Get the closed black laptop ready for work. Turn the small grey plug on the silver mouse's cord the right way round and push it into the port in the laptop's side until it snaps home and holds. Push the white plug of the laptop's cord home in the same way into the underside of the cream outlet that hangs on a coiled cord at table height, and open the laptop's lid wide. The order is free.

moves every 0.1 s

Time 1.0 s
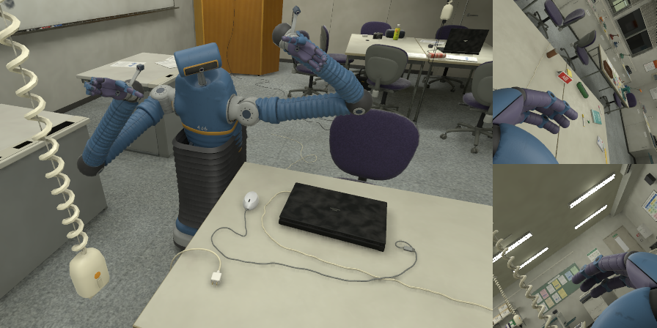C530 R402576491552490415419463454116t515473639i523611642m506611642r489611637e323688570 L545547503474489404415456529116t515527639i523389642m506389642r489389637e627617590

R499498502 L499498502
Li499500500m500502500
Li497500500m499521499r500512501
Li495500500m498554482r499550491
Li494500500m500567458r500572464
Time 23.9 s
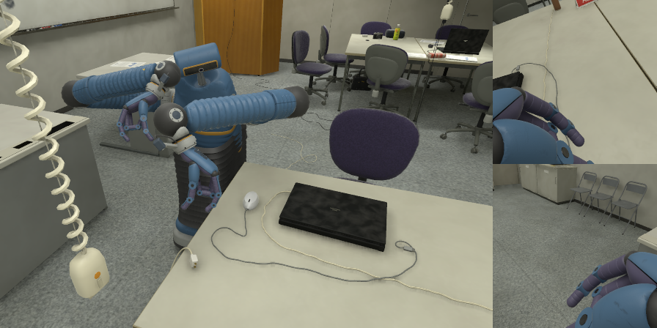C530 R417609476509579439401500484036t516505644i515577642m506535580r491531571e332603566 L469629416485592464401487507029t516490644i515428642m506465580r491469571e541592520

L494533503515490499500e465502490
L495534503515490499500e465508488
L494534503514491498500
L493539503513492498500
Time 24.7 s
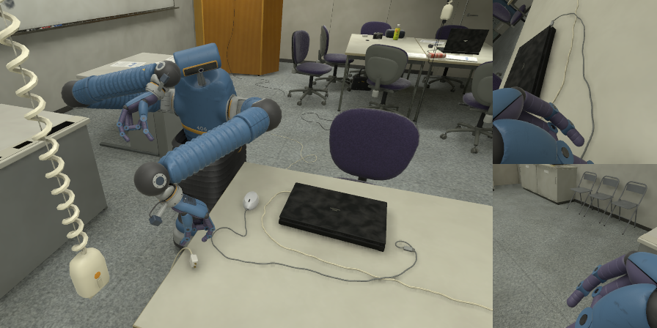C530 R417608476509579439401500484036t516505644i515577642m506535580r491531571e332603566 L464665420494600504403496474029t516490644i515428642m506465580r491469571e517602511

L493532502509493499500e463520491
L496522502507495499500e469515495
L498509502
hold
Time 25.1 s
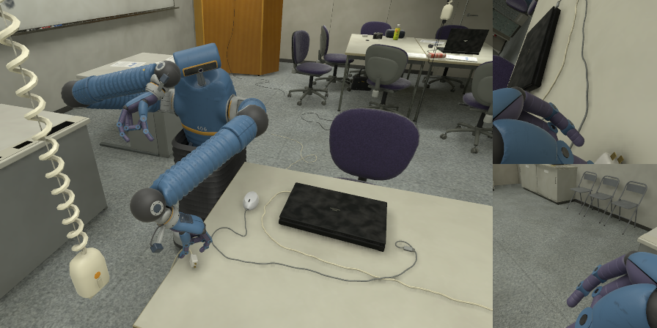C530 R417609476509579439401500484036t516505644i515577642m506535580r491531571e332603566 L462676421495599514406500467029t516490644i515428642m506465580r491469571e507606509

hold
hold
hold
hold
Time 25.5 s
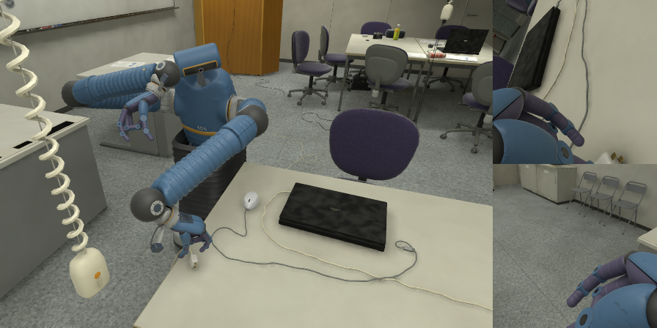C530 R417609476509579439401500484036t516505644i515577642m506535580r491531571e332603566 L462676421495599514406500467029t516490644i515428642m506465580r491469571e507606509

L500502502t499497500i500502500
L500507502t499496501i500503500m500501500r500500499
L501512501501500500500t499499500i500501500m500501501r500499500
L501515501t499499500
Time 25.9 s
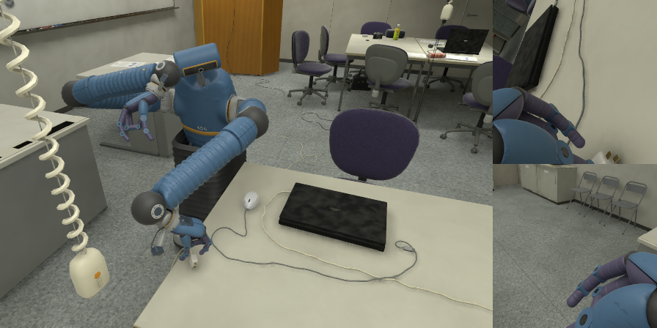C530 R417608476509579439401500484036t516505644i515577642m506535580r491531571e332603566 L462680421495599515406500467026t516488645i515431642m506465579r491469570e507608509

L500515502500499500500t499496500i500503499m500501499r500500498
L500512502t499499500i500501500m500501501r500501500
L500509503t499499500
L499508503t499496500i500503500m501501499r500500499
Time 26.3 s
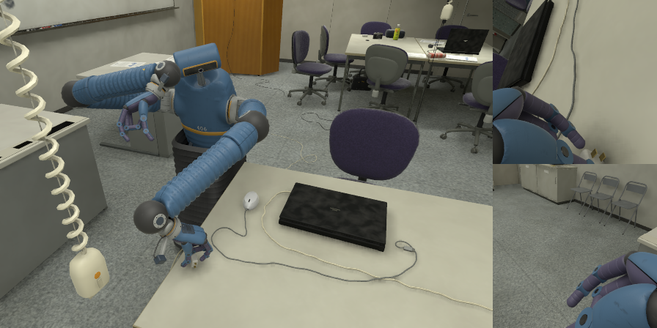C530 R417608476509579439401500484036t516505644i515577642m506535580r491531571e332603566 L462686421495599515406500466026t516488644i515432642m506465579r491469570e508611508

L499505503t499497500i500502500m501501501r500500501
L499502502t499495500i500504500
Lt498495500i500504501r500500501
Lm500501501
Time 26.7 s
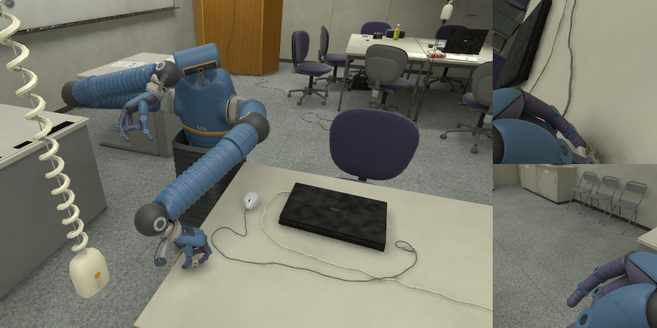C530 R417609476509579439401500484036t516505644i515577642m506535580r491531571e332603566 L462688422495599515406500466021t517486644i515436642m507464579r491469571e508612508

Lt498495500i500505500
Lt498495500i500506500
Lt499495500i500506500
Lt499495500i500506500
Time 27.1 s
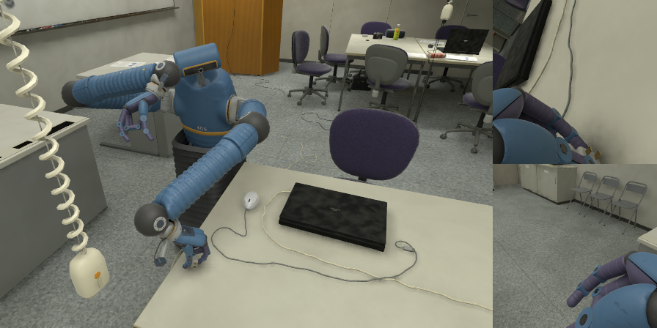C530 R417608476509579439401500484036t516505644i515577642m506535580r491531571e332603566 L462688422495599515406500466016t516483644i515441643m506464579r491469570e508612508

Lt499495501i501506498
Lt499482501i502517493m500502498r500499497
Lt500469499i504526487m500500496r500500496
Lt500467497i504528485r500500496
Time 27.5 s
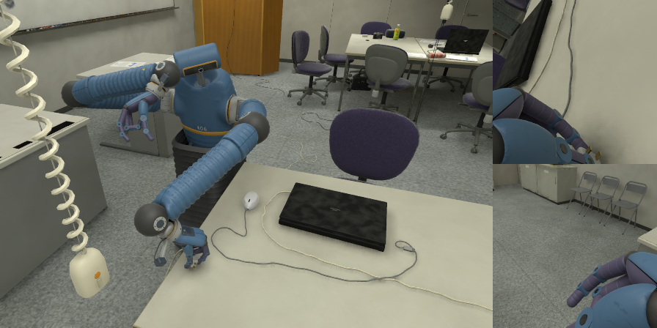C530 R417609476509579439401500484036t516505644i515577642m506535580r491531571e332603566 L462688422495599515406500466010t517478646i516444642m506464579r491468569e508612508

Li501529484m500500496r500499496
Lt502470497m500500496r500499496
hold
Lm500500496r500499497
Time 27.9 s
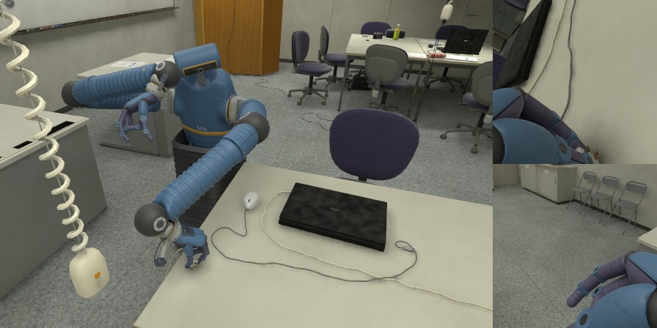C530 R417609476509579439401500484036t516505644i515577642m506535580r491531571e332603566 L462688422495599515406500466008t516476646i514444642m506463575r491468563e508612508

hold
Lm500500496r500499497
hold
Lt500470496m500500496r500499497
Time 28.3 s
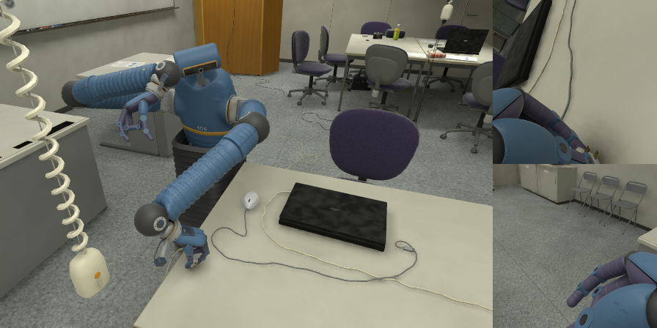C530 R417608476509579439401500484036t516505644i515577642m506535580r491531571e332603566 L462688422495599515406500466008t517476646i514444642m506462572r491466560e508612508

hold
Lm500500496r500498499
Lt500471497i505528485
hold
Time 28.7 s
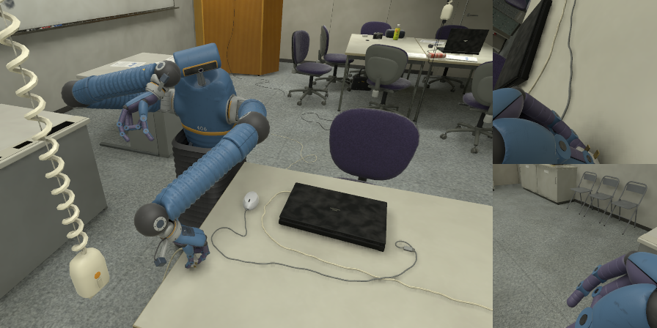C530 R417608476509579439401500484036t516505644i515577642m506535580r491531571e332603566 L462688422495599515406500466009t517476645i515444642m506462569r491464558e508612508

hold
Li501530484m501501497
hold
hold
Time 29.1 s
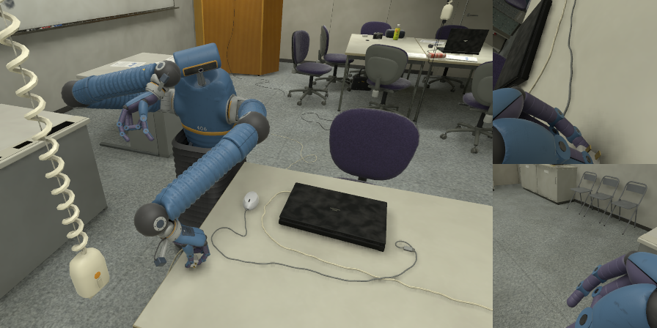C530 R417608476509579439401500484036t516505644i515577642m506535580r491531571e332603566 L462688422495599515406500466009t515476645i518444642m506462569r491464558e508612508

Lt502471498i502529485
hold
hold
hold
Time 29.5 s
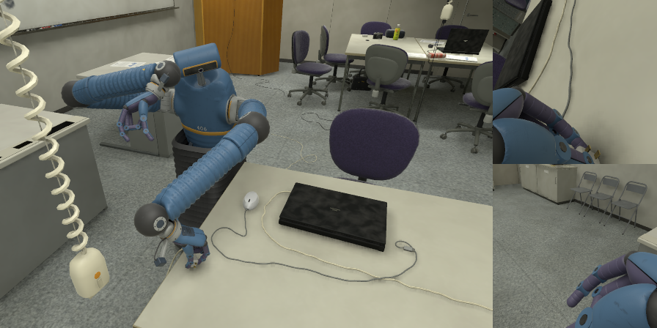C530 R417608476509579439401500484036t516505644i515577642m506535580r491531571e332603566 L462688422495599515406500466008t516476646i516444642m507462568r491464558e508612508

hold
hold
hold
hold
hold
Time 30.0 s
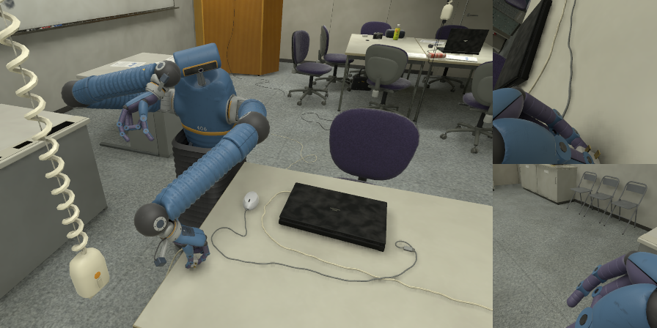C530 R417608476509579439401500484036t516505644i515577642m506535580r491531571e332603566 L462688422495599515406500466008t516476646i516444642m507462568r491464558e508612508

L501493501
L502488501
R501500500500500499500e500500500 L504482501499501501500
R503505498501499497500t499501500i500498500e500497501 L507480501498502503500
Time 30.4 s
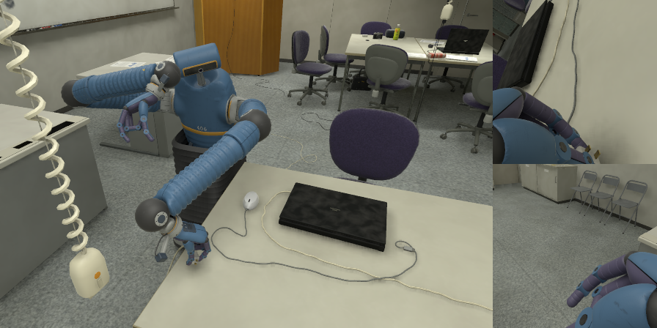C530 R418609475510579439401501484036t516505644i515577642m506535580r491531571e332602566 L463684421494599514406499467008t517476646i516444642m507462568r491464558e510610508

R509516491502499492500t499505500i500496500e500495502 L512481502496504507500
R514527484503498487500e502495501 L515484503494506511500
R518535478504497484500t499501500i500499500e502515493 L517487504493507512500
R519537476504497483500t499504501i500495499m500499498r500501498e504533485 L516486503492507513500
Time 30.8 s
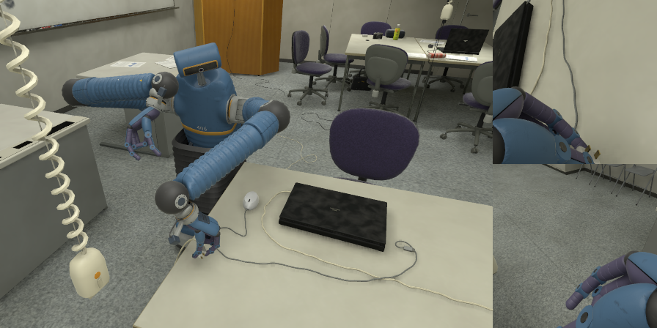C530 R426622468527578444404520482032t515507644i515573642m506535580r491531570e333601566 L469678422479598506405481477008t517476646i516444642m507462568r491464558e526603512

R520541475504497482500t499502500i500499500m500499500r500501500e505545481 L515487503492507513500
R520539475504497482500i500501500e505547483 L515487504492507513500
R520539476504497482500r500500501e507547484 L513488504494505511500
R521539476504497482500e508547486 L509490503496504508500
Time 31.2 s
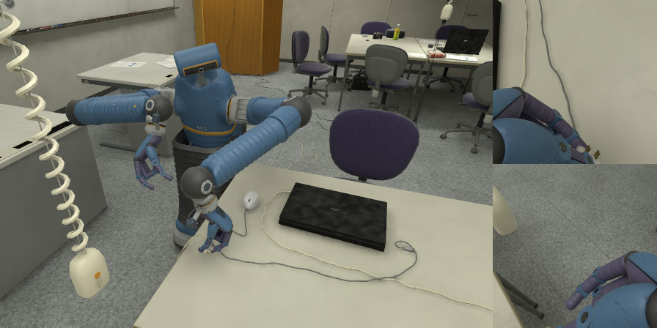C530 R436640456549571450413546480030t515509644i515573642m506535580r491532570e334619559 L474673422463593499408463488008t517476646i516444642m507462568r491464558e545600517

R521538476504497483500e512546486 L504494502
R521537476503498484500e513543488 L500497501499501501500
R521529478502498487500
R523519480501498491500 L500497501
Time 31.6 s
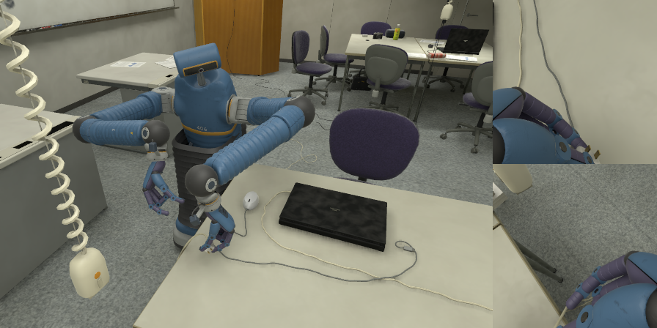C530 R446654446565561455426564480030t515509644i515573642m506535580r491532570e339636554 L474673422461592499409461490008t516476646i516444642m507462568r491464558e549600518

R525514482501499493500
R525515482501499494500
R524515481501499494500e528516490
R523514482501500494500e528514491
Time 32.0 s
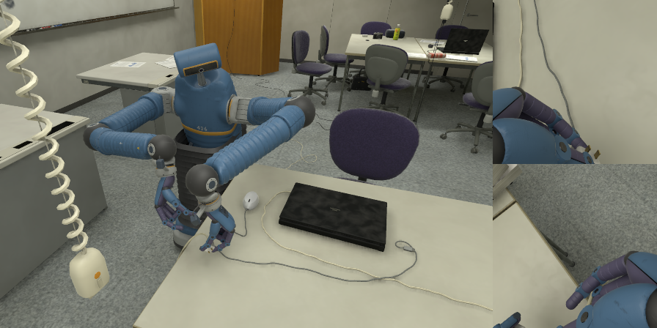C530 R457661437571556458432571480030t515509644i515573642m506535580r491532570e350642550 L475673422461592499409461490008t516476646i516444642m507462568r491464558e549600518

R518510486501500495500e525513493 L500497502
R513505490500500496500e519510495
R506501496 Lt502472497i504528486
R501501500 L499499501
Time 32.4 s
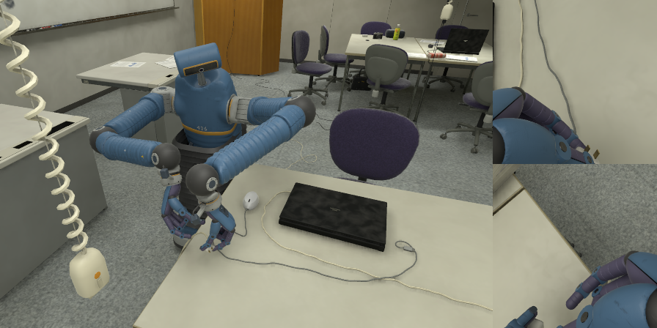C530 R462664433574553458436574481030t515509644i515573642m506535580r491532570e357645548 L475673422461592499409461490008t517476646i514444642m507462568r491464558e549600518

hold
hold
hold
R500498501 Lt499472497i505527487
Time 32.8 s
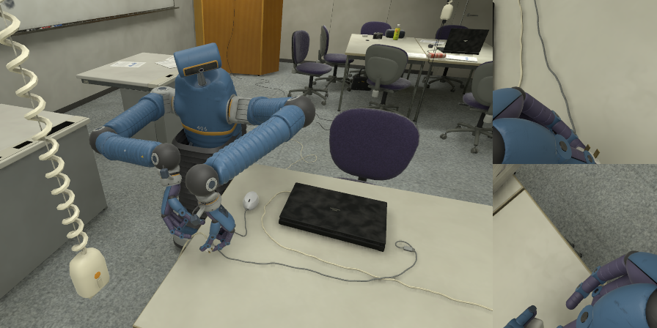C530 R462664433574553458436574481030t515509644i515573642m506535580r491532570e356645548 L475673422461592499409461490008t518476646i514444642m507462568r491464558e549600518

hold
hold
hold
L500497502t502472497i497528485
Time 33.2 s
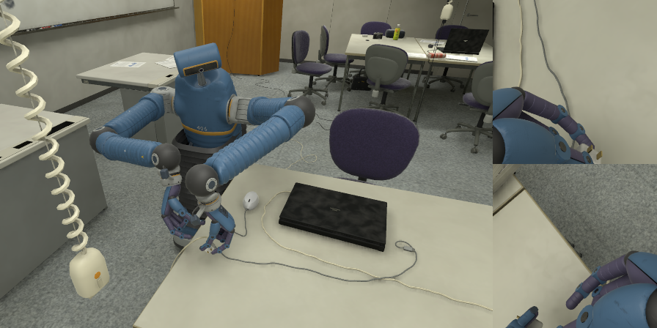C530 R462664433574553458436574481030t515509644i515573642m506535580r491532570e357645548 L475673422461592499409461490008t516476645i522444643m507462568r491464558e548600518

hold
hold
hold
hold
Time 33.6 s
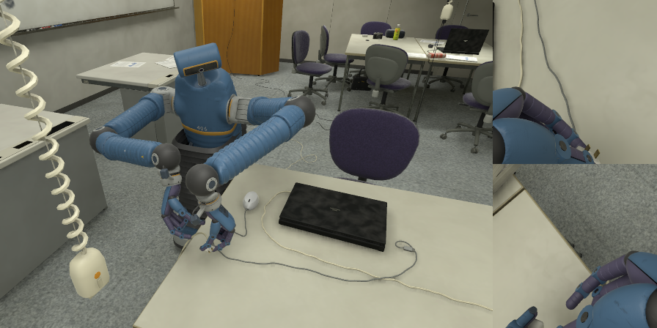C530 R462664433574553458436574481030t515509644i515573642m506535580r491532570e357645548 L475673422461592499409461490008t517476645i514443642m507462568r491464558e549600518

hold
hold
hold
Li504528487
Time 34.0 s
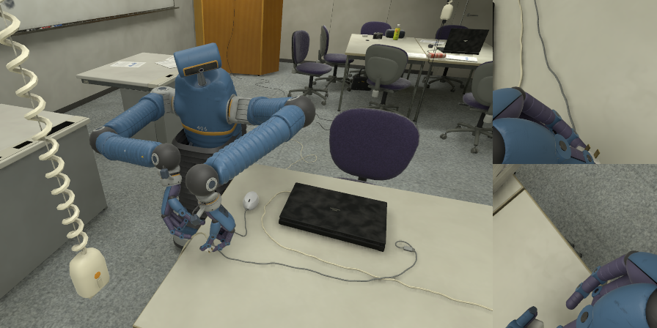C530 R462664433574553458436574481030t515509644i515573642m506535580r491532570e357645548 L475673422461592499409461490008t517476645i514443642m507462568r491464558e549600518

hold
hold
Li499529485
hold
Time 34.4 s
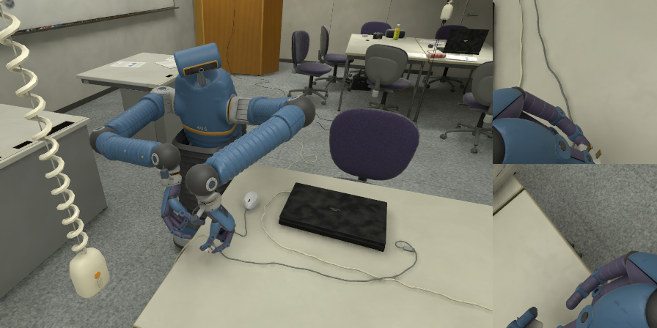C530 R462664433574553458436574481030t515509644i515573642m506535580r491532570e357645548 L475673422461592499409461490008t517475645i520443643m507462568r491464558e549600518

Lt502473497
hold
hold
hold
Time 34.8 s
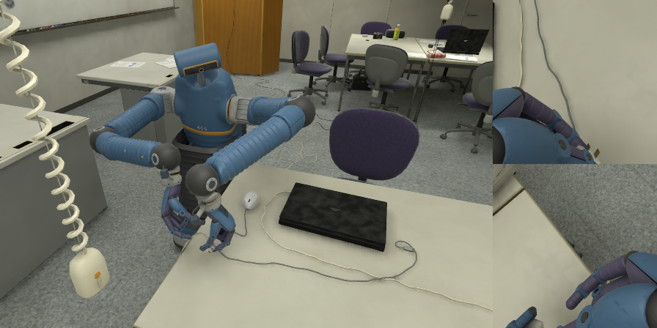C530 R462664433574553458436574481030t515509644i515573642m506535580r491532570e357645548 L475673422461592499409461490008t518475645i515443643m507462567r491464558e549600518

hold
hold
hold
hold
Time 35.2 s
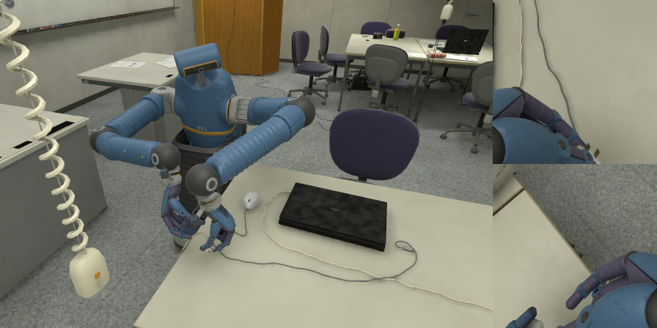C530 R462664433574553458436574481030t515509644i515573642m506535580r491532570e357645548 L475673422461592499409461490008t518475645i515443643m507462567r491464558e549600518

hold
hold
hold
R502499499499500501500t499502500i500498500
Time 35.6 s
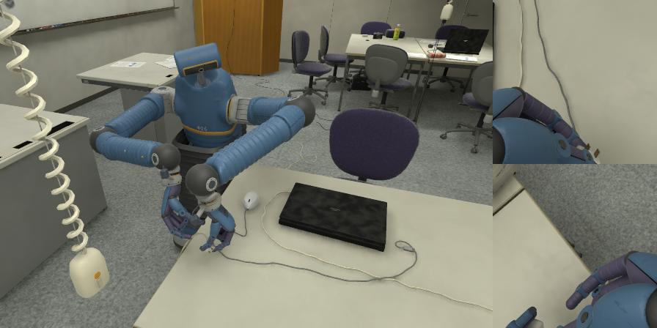C530 R462664433574553458436574481030t515509644i515573642m506535580r491532570e357645548 L475673422461592499408461490008t518475645i515443643m507462567r491464558e549600518

R506502496499500502500
R510504494498500503500t499505501i500496500m501499497r500500498e517494496
R512506492497500503500t499503500i500498500m500499500r500499500e517486497
R511506492497501502500t499503500i500497499e517483497 Lt500473498i504529486
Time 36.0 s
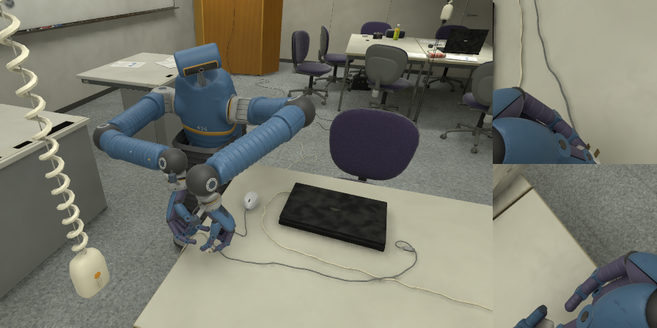C530 R467667429571555456433571478027t516511644i515570642m506535580r491531570e361642547 L475673422461592499409461490008t518475645i515443643m507462567r491464558e549600518

R511505493498501502500t499504500i500497499m500499498r500500498e519486497
R509506494t499500500i500501500m501499501r500500501e518495497
R508505495t499504500i500498500m501499499r500501499
R508504496t499501500i500501501m500499501r500500502
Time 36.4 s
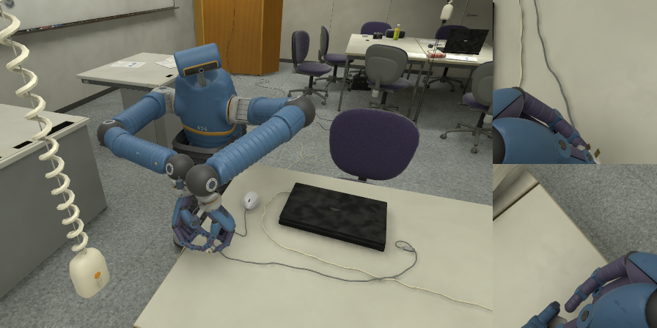C530 R471671426570555455432570478024t515513644i515568641m506536579r491532569e367637546 L475673422461592499408461490008t518475645i516443643m507462567r491464558e549600518

R507502497t499503500i500499500r500500501
R506501498t500504501i500497500m500498498r500500498
R504500499t500502500i500498500m500498501r500500501
Rt499504500i500496501r500500501
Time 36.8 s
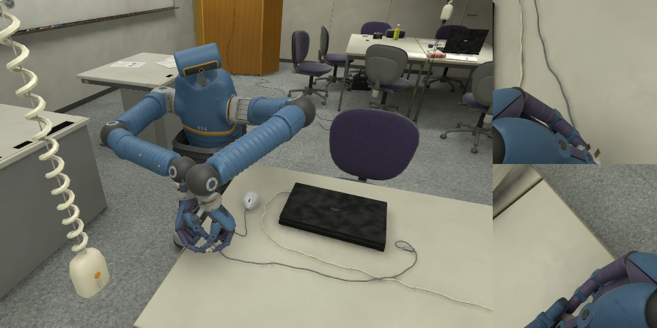C530 R473672425570555455432570478020t516516645i515566642m506536579r491532569e370638545 L475673422461592499409461490008t518475645i516443643m507462567r491464558e549600518

Rt499503499i500496500 L499498501
Rt499498499i500495500
Ri500494500
R500498502t499507500i501494498m501499500r500500499
Rt500518501i502486495m501499496r500500496
Rt500526500i502480491
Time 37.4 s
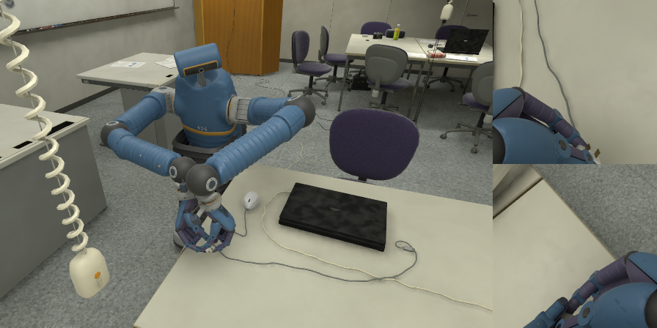C530 R473672425570555455431569478016t516518645i516562642m506535579r491532569e370638545 L475673422461592499408461490008t518475645i516443643m507462567r491464558e549600518

Ri502479492m500500496r500500496
Rt499524499i502477491m500500496r500501496
Rm500500496
Rt500524499i503476490m500500496r500501496
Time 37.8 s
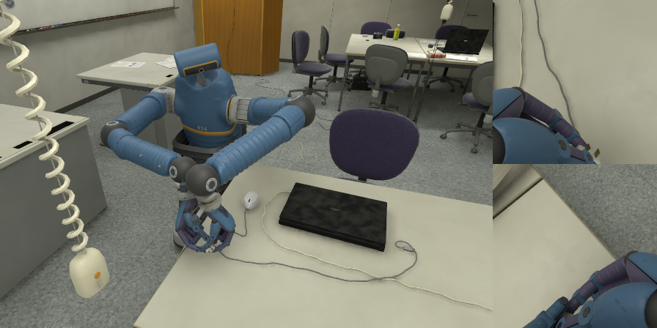C530 R473672425570555455431569478014t516520645i515562642m506536577r491532564e370638545 L475673422461592499408461490008t517475645i516443643m507462567r491464558e549600518

Rt500525499i503475490r500501497
Rt500526499i503474489m501500496r500501497 Lt499480499i502522490
Rm501500496r500501497 Lt499493500i500508497m500500499
Rt500527498i502473488r500501497 Lt500501500i500499500m500500499
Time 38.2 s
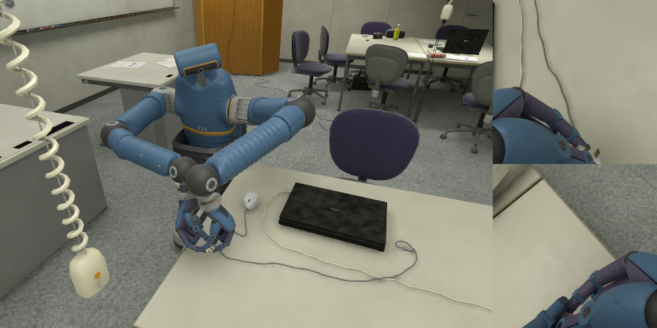C530 R473672425570555455431569478013t516521645i516562642m506536574r491534560e370638545 L475673422461592499408461490009t517475645i516442643m507462567r491464558e549600518

Ri502472488m500500496r500502498 Lm500500499
Rt500528498 Lt500501500m501500500
Ri506471487m500500496 Li501500499m501500500
Rm500500496 Lt500503500i501499499m500500499
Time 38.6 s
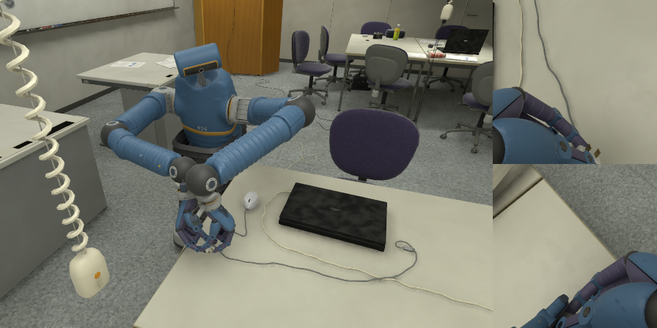C530 R473672425570555455431569478013t516522645i514563642m506537572r491536558e370638545 L475673422461592499408461490012t518477645i516439643m507462568r491464558e549600518

Rt500529498i504470486 Lt498508500i500493499m500502503r500502503
Rt502529497i500469485m501500496 Lt497513499i499489499m500501504r500502506
Lm500502508r500502506
Lt498505499i499496500m500501506r500501507
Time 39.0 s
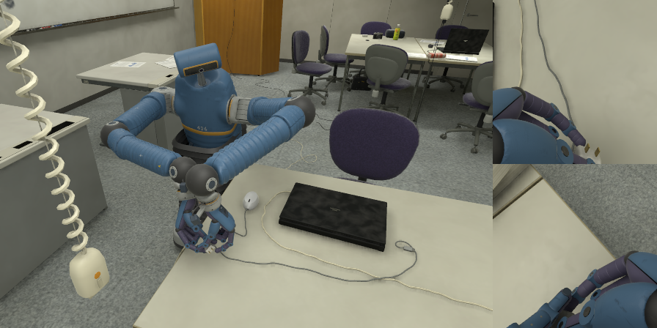C530 R473672425570555455432570478013t515522645i517563643m506537571r491536558e370638545 L475673422461592499409461490025t517487645i516431642m507463571r491466562e549600518

Lt498500499m500500504r500502506
Lm500500503r500502505
Rt504529498m500500496 Lt499498500
Lm500500503
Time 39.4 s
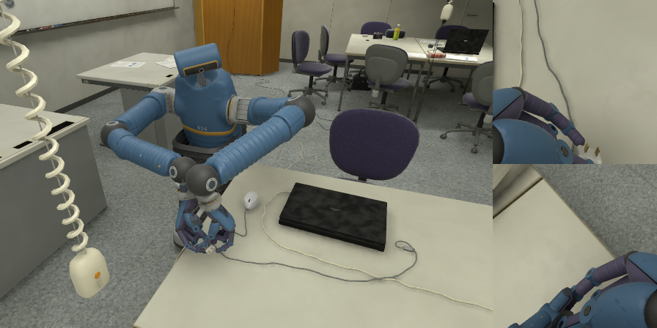C530 R473672425570555455432570478013t515522645i520563643m506537571r491536558e370638545 L475673422461592499409461490028t516488644i515429642m507463575r491469570e549600518

Lt499500500
hold
Rt505529498
hold
